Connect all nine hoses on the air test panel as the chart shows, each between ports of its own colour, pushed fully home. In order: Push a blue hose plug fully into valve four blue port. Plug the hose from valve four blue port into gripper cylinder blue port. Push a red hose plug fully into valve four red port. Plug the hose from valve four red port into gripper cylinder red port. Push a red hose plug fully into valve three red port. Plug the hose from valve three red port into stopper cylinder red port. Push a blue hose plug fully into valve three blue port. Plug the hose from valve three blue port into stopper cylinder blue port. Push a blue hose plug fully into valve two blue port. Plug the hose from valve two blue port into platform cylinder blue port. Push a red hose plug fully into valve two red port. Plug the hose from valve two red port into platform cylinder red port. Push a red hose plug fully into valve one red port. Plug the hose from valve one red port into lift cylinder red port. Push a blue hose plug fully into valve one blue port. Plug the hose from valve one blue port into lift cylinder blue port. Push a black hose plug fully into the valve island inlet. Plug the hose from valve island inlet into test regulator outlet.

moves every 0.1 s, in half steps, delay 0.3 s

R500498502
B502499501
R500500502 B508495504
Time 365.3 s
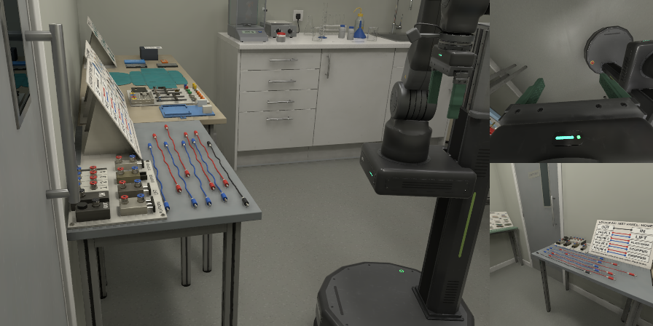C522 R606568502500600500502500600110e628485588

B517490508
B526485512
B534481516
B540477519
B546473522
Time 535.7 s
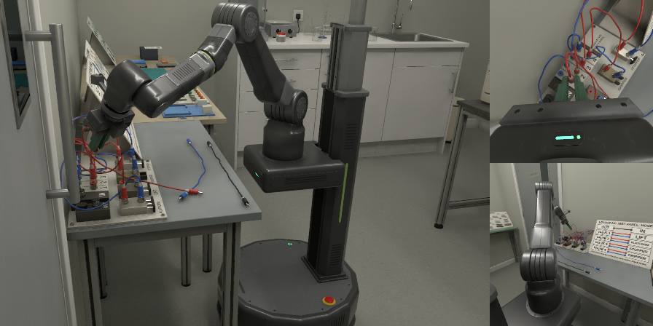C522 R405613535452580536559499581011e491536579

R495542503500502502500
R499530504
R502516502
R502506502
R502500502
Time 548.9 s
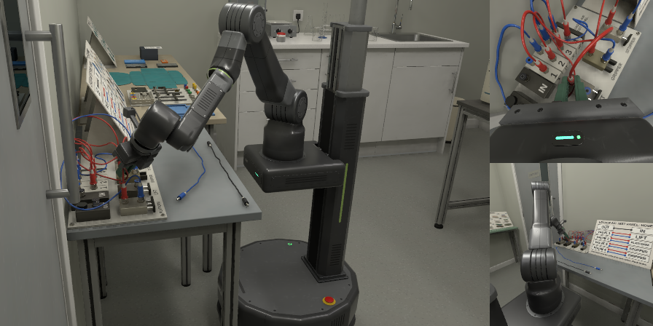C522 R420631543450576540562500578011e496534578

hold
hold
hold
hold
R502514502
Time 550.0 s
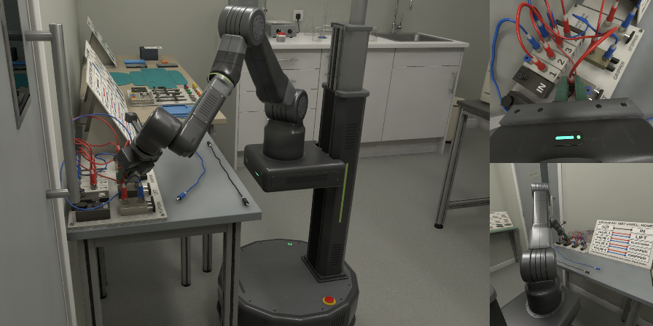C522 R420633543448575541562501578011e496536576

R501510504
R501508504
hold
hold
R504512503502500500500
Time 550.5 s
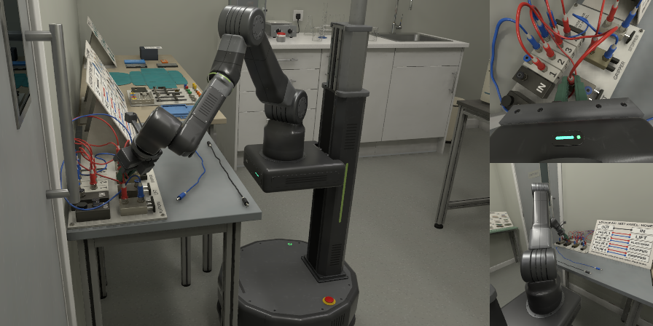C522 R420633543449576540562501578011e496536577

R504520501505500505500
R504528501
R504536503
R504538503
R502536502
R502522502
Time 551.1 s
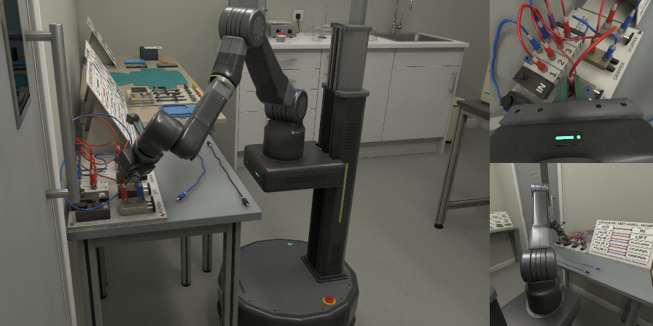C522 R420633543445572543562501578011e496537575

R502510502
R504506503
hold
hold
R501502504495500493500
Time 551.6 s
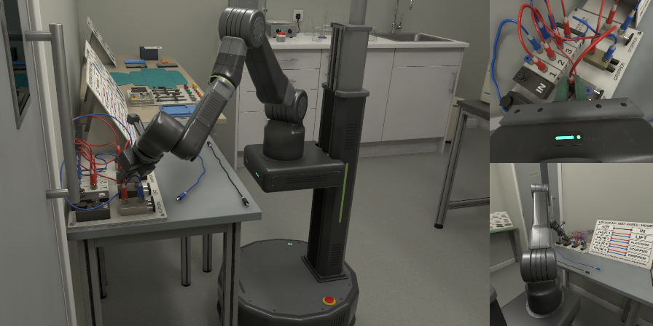C522 R420633543446572543562501578011e496537576

R501498504492500488500
R501496504492502490500
hold
R502496502500500498500
R502498502
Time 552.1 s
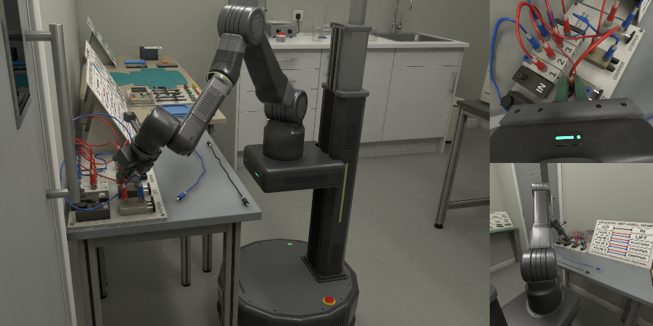C522 R420633543450577539563500578011e496535578

hold
hold
R504510503
R504520503
R502530502
R501536504
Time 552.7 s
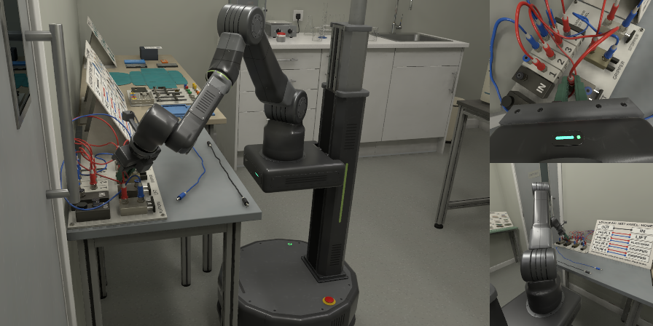C522 R420633543451578539562500578011e496535578

R501528504
R501526504
R501514504
R501500504
R501498504
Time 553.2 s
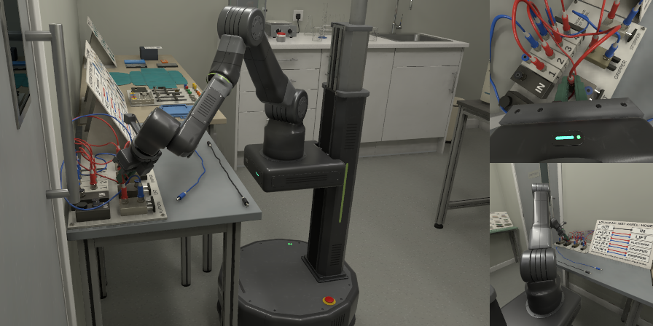C522 R420634543449576540562501578011e495536577

hold
hold
R504498503500500500512
hold
hold
hold
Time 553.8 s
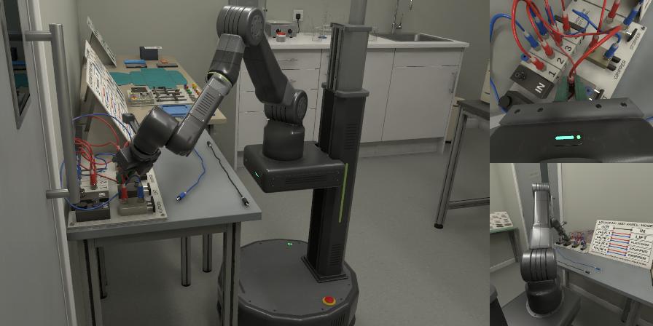C522 R420634543451578539562500578011e496535577

R507486495
R521466486
R535442476498500500500
R544428470498498498500
R540414473495488493500
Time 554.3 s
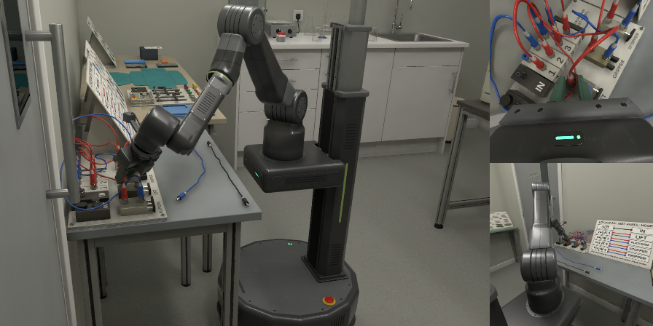C522 R422631541451578540562500578023e497534578

R530404481489470484500
R521402498486454475500
R516408511487448471500
R514434535488446467500
R509470569490446466500
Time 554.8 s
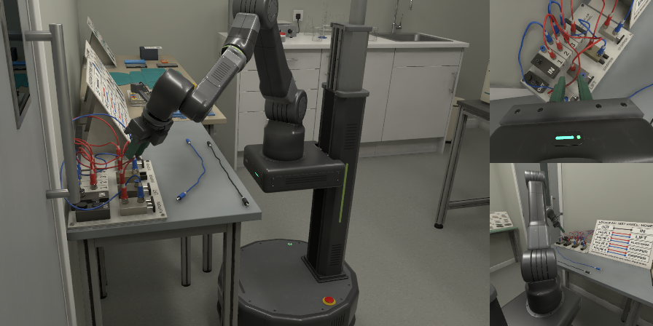C522 R430609536453585524545500589023e507521589

R506496595495446464500
R504508605499446465500
R506510607503446466500
R505510609506446467500
R505508609510444467500
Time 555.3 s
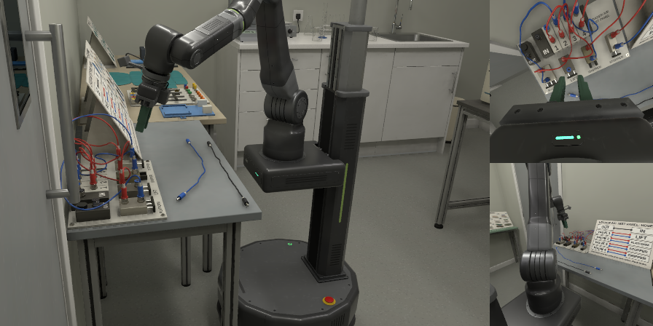C522 R433601554477597499497500600023e509509612

R505510611515444466500
R505510611517446467500
R505512609520446469500
R512516608523446474500
R523524604527444475500
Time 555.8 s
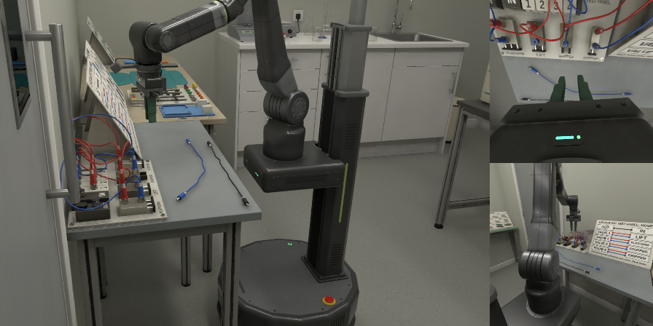C522 R434604582507600504449500586023e504507621

R532534598529444477500
R539542593532444482500
R546546590534444484500
R548546589535446486500
R544546588534446490500
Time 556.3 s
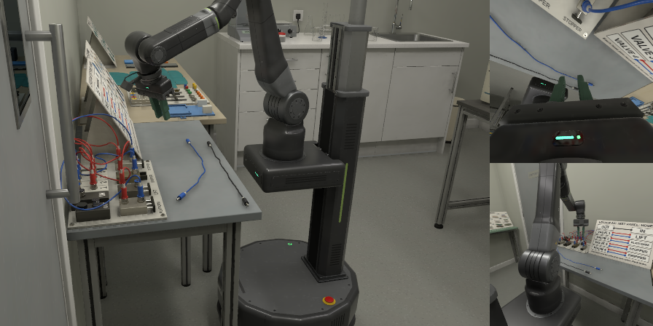C522 R440612609519593533414500550023e501508622

R544544588536444495500
R544544588535444499500
R543544586535444501500
R538540577530452504500
R529532561524462505500
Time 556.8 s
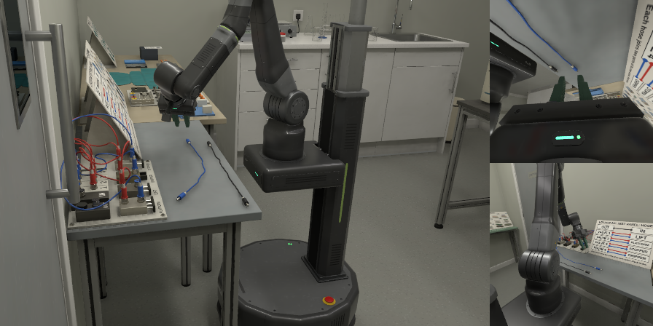C522 R453624632501576565400500502023e503508619

R519522538516476503500
R511510518508488502500
hold
hold
hold
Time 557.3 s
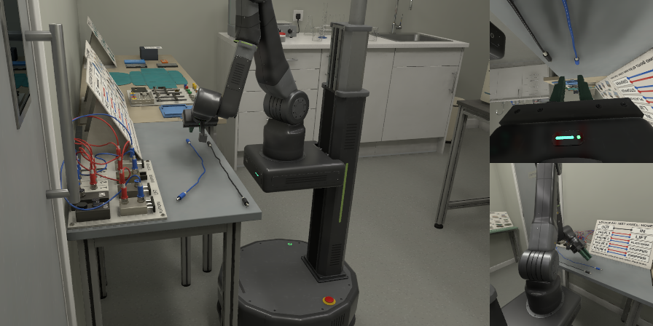C522 R459632645478562576404500472023e501510614

hold
hold
hold
R500500500
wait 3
R489514516500498500500
R477530532500496500500
R469540543500494500500
R469540543
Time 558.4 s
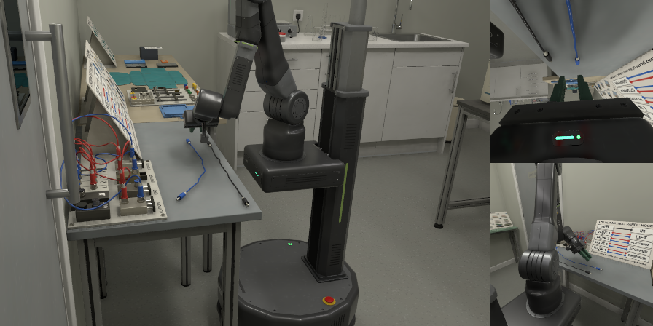C522 R459632645478562576404500472023e499511614

R477538536498496502500
R485534526
R493528517500498500500
R496524509
R499514504
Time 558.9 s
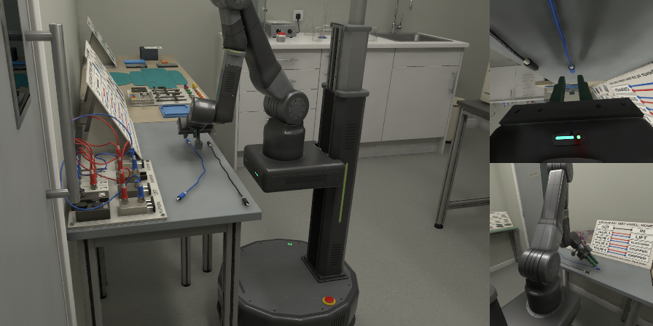C522 R452642656475562575405500469023e483518616

R502504502
hold
hold
R502500502500500500477
hold
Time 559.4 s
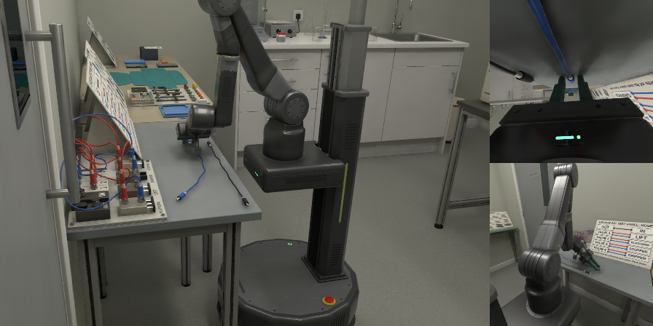C522 R451646657475562575405500468023e479521616

hold
hold
hold
hold
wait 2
R500474502496504499500
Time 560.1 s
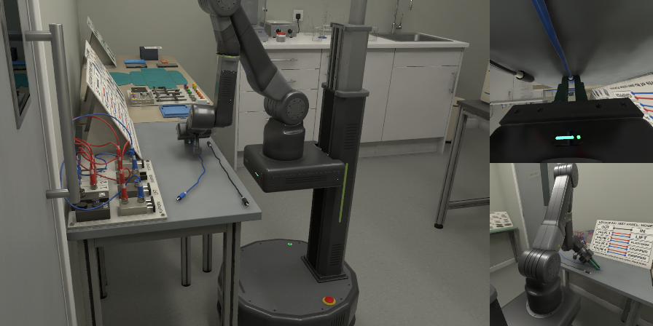C522 R451646657475562575405500468011e479521616

R500448498492512498500
R505432476484530499500
R510430449476544497500
R513434421472552497500
R516442405470554498500
R516444397467554500500
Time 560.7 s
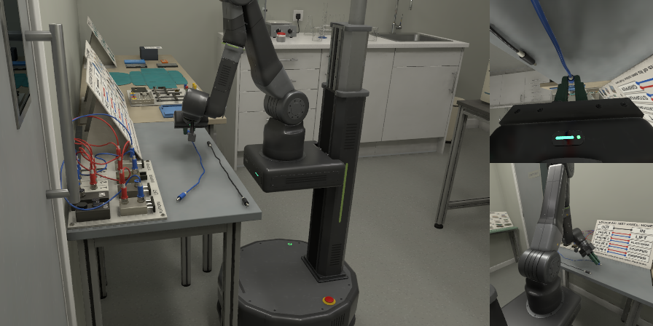C522 R452634652490570570401498487011e495510622

R514444397467554504500
R514442397468556506500
R514442397472556509500
R509444398473556513500
R506448397472556517500
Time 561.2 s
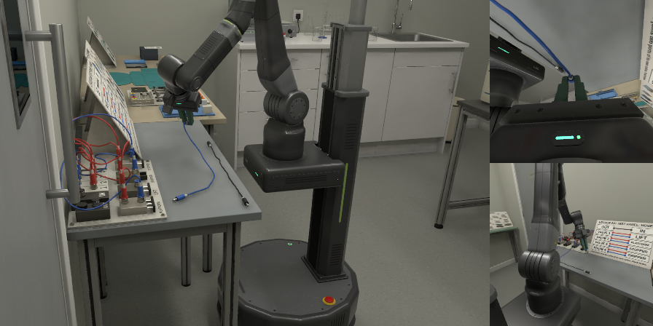C522 R455618626516588545407499536011e508505627

R489458400474556519500
R470468403475556522500
R449482405479556524500
R434492408483556527500
R426498408485556528500
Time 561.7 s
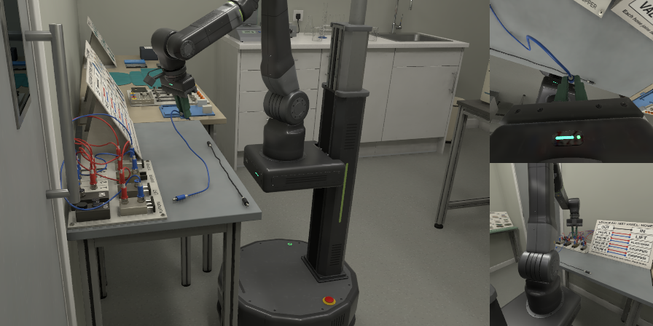C522 R453606599516598514436499576011e514503629

R422498408486556530500
R424498410490554533500
R426498410494554533500
R426498410497554534500
R423498412500554533500
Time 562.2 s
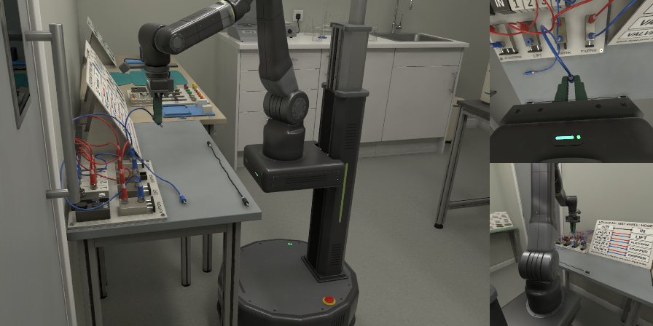C522 R434604575493600499481499598011e508506621

R425498412502554533500
R427498415504554531500
R428498417508552530500
R428498419512552531500
R430502419515550529500
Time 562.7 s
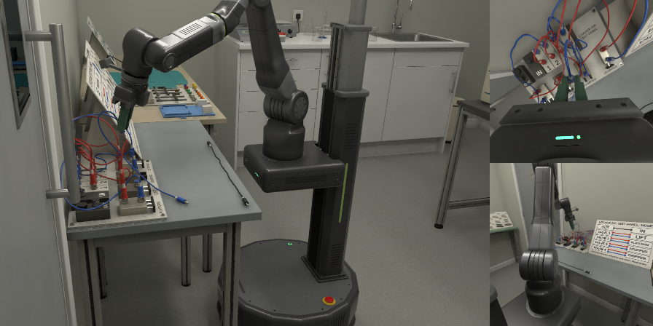C522 R414604552468594511530499595011e499516602

R434510428515548525500
R452532454513538519500
R469556482510526514500
R480564500506516509500
R485564505505512507500
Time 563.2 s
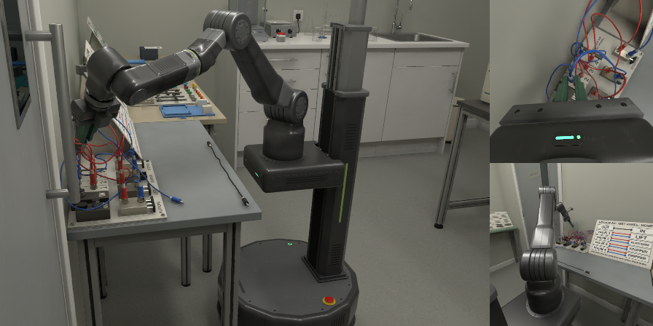C522 R397607533459583538567499574011e485545576

R489558506503508505500
R493552505504506503500
R497540504
R500530502
R502514502
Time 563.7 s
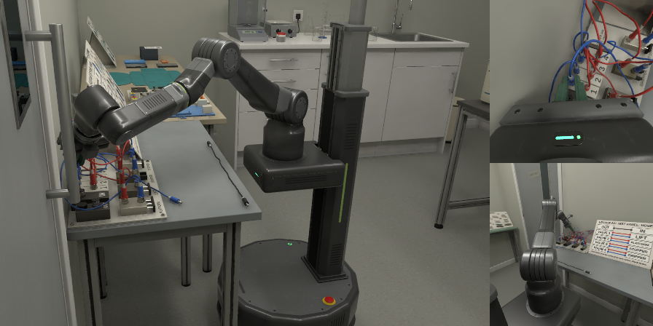C522 R393623533459578547575500566011e480558570

R502504502
hold
hold
hold
hold
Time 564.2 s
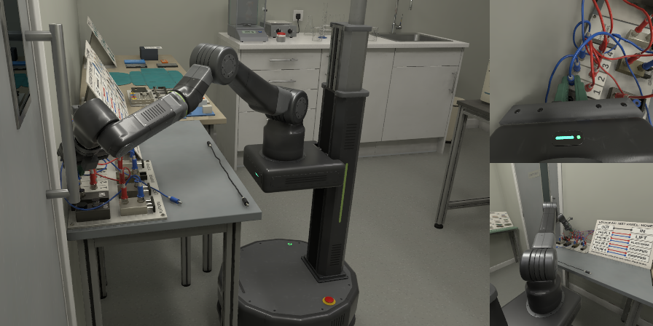C522 R393627533459578547575499566011e479559569

hold
hold
hold
hold
hold
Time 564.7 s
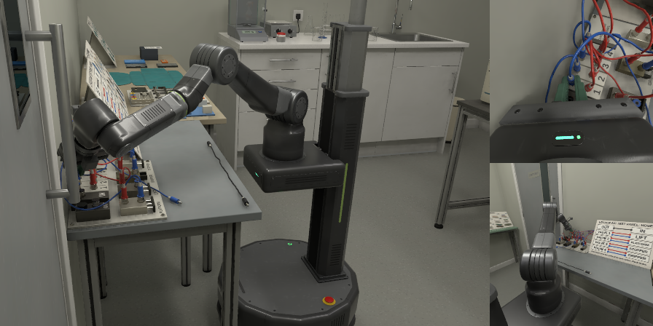C522 R393627533459578547575499566011e479559569

R501498504
hold
R502496502
hold
hold
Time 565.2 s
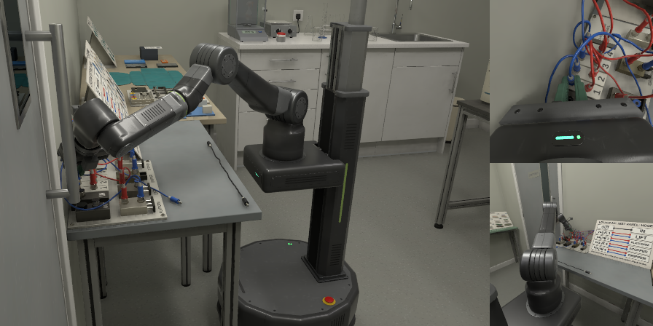C522 R393627533459578547575499566011e479559569

R502502502
R502506502
R502510502
R500510502
R500512502
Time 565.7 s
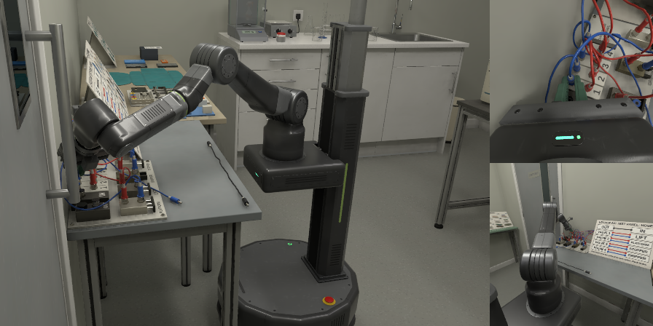C522 R393628533459578547575499566011e479560569

R502512502
hold
hold
hold
R503516505
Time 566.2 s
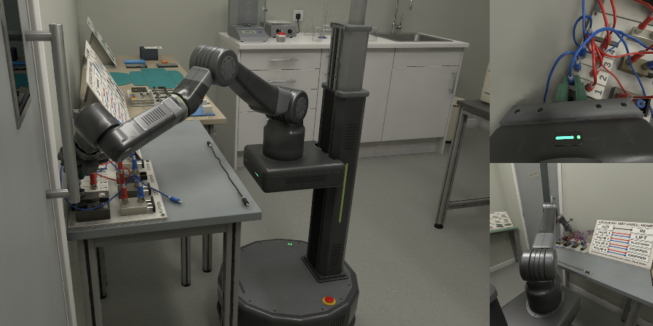C522 R393630533458578547575500566011e479561569

R503522505
R503528505
R503534505
R501530504
R503524505
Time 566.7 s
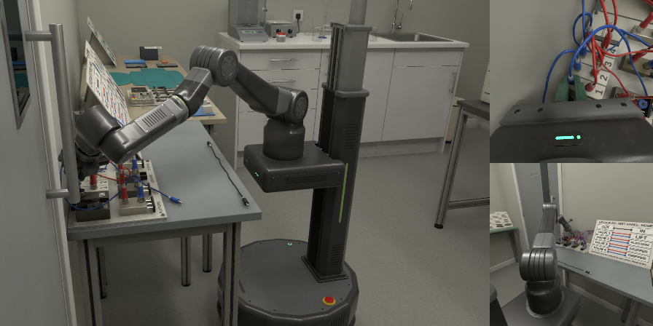C522 R393631533457577547575501566011e479561568

R503512505
R503500505
R503498505
hold
hold
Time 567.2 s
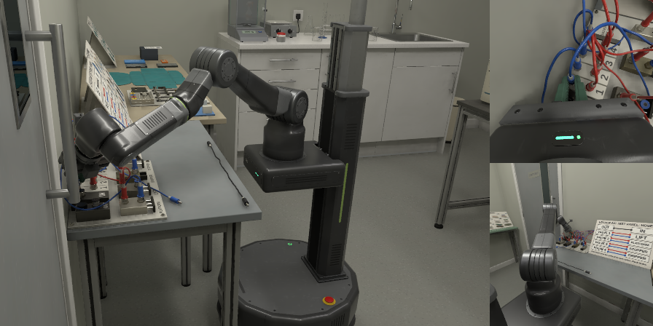C522 R393632533458577547575500566011e479561568

R504498503500502500512
hold
hold
hold
hold
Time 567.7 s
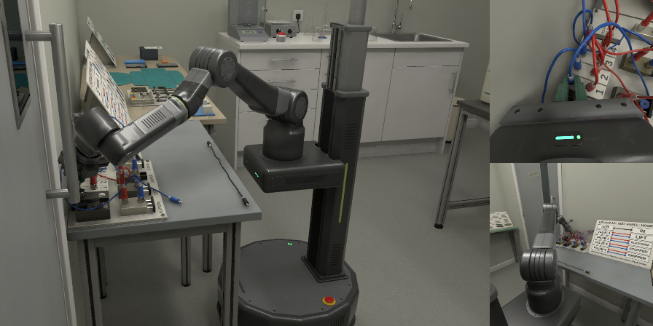C522 R393632533458578547575500566011e479561568

hold
R507488497
R517468487
R527448475
R533436466498498500500
R535426468493498493500
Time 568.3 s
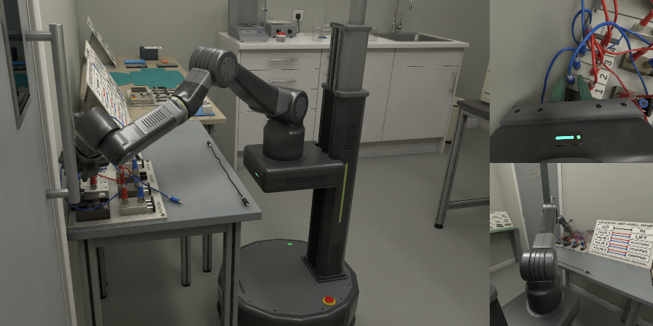C522 R393631533459578548575500566023e479561568

R531414477483498484500
R526408491472494474500
R528412501466492467500
R542436516462492462500
R566474537461492460500
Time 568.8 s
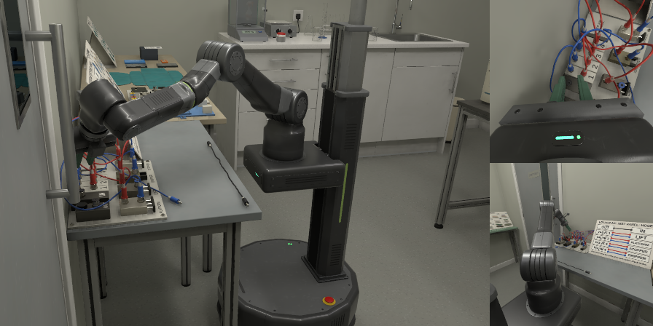C522 R402612524464585540574500567023e484552570

R584504553461492460500
R591516558463492460500
R589522558463494458500
R589526558464492456500
R584538553464492456500
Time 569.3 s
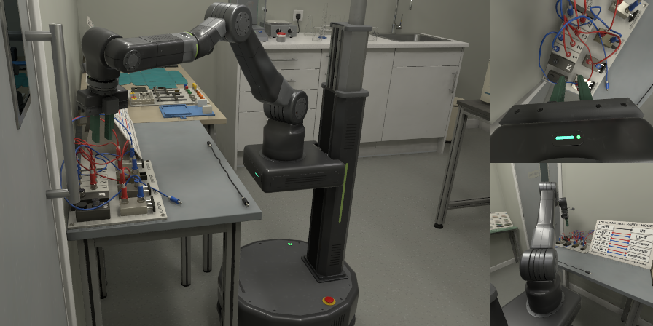C522 R417603532494600505568500573023e490527591

R574556541464492456500
R559572530466492455500
R547584519468492457500
R536580513473494462500
R527562509479494472500
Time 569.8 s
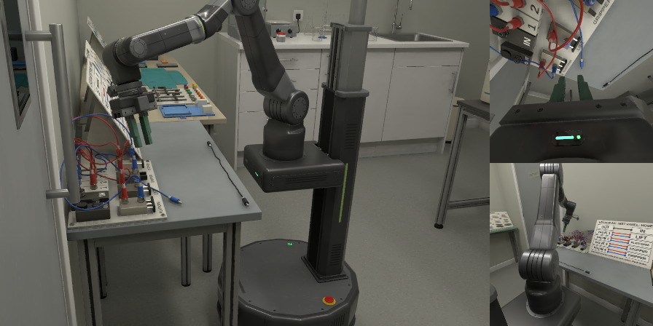C522 R439614544533591474563500578023e489519605

R517540507487496481500
R507518503494498491500
R504506503
hold
hold
